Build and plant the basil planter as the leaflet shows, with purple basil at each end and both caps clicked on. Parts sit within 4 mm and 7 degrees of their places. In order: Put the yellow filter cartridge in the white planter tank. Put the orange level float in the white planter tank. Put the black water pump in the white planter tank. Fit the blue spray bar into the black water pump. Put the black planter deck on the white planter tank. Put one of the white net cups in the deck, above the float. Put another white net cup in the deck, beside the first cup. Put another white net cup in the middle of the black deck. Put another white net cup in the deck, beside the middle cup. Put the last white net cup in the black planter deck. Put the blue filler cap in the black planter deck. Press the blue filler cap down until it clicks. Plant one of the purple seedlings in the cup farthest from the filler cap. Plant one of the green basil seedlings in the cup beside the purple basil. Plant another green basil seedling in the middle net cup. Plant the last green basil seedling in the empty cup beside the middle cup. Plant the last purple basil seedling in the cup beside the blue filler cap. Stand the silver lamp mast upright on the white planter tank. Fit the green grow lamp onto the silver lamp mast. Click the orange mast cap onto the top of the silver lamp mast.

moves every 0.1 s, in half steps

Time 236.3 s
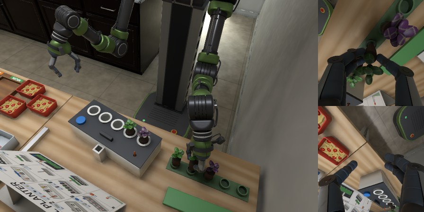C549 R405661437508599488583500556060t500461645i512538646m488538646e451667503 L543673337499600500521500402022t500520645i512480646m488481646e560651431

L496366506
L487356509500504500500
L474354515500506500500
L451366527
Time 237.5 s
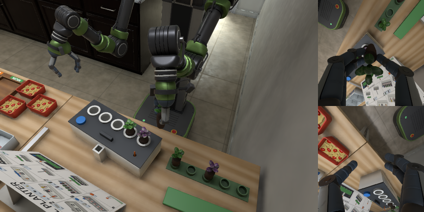C549 R405661437508599488583500556060t500461645i512538646m488538646e451667503 L507630354498600502513502401022t500519645i512480646m488481646e538633426

L366498568
L366508568501506502500
L369518569
L376536565500506500500
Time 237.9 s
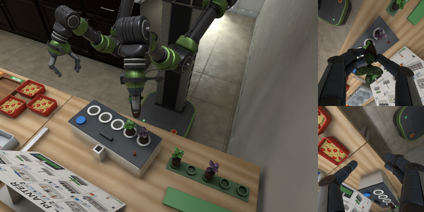C549 R405661438508599488583500556060t500461645i512538646m488538646e451667503 L486631365498600502511502401022t500519645i512480646m488481646e527631432

L387554560501506502500
L412584547501506502500
L440604532
L469604518501504502500
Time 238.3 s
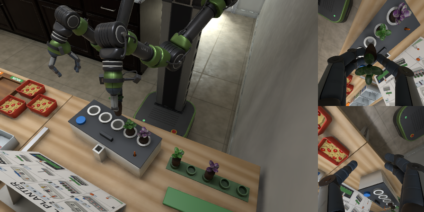C549 R405661438508599488583500556060t500461645i512538646m488538646e451667503 L470642373498600502508503400022t500519645i512480646m488481646e521634439

L488586508
L497554504
hold
hold
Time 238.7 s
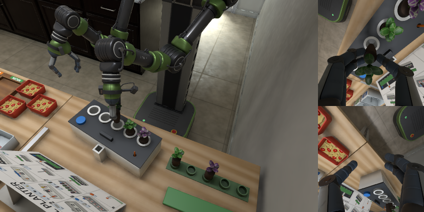C549 R405661437508599488583500556060t500461645i512538646m488538646e451667503 L468653374497600503507503400022t500519645i512480646m488481646e523639442

Lt500496499i500505499m500504499
hold
hold
hold
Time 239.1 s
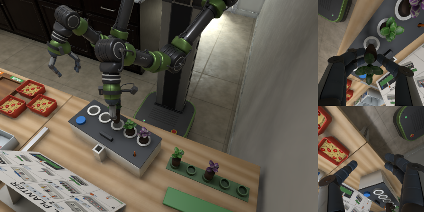C549 R405661438508599488583500556060t500461645i512538646m488538646e451667503 L468654374497600503506503400022t500520645i512480647m488482646e523639442

L505498502
L507498501
hold
hold
hold
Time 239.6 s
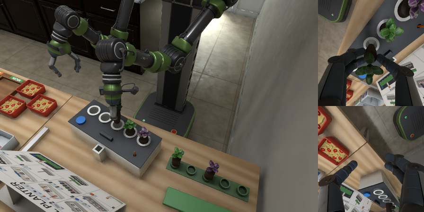C549 R405661438508599488583500556060t500461645i512538646m488538646e451667503 L469654374497600503506503400022t500520645i512480647m488482646e523640442

hold
L503508501499500498500
L502518499500500496500
L502524499
L501524502
